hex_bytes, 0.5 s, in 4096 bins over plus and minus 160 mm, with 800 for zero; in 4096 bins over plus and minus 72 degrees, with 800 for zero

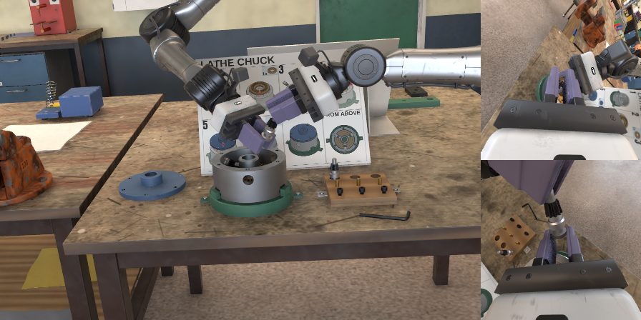R 19 335 1013, 61 53 -60, -70 0 -71, 21. L 48 266 978, -91 42 0, -22 -47 85, 11. Base. Camera 499, -2 34 94, 100 7 0

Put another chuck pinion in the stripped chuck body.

7FD8048058057F17ECFFE80983D7037FC7F98159EC800800800
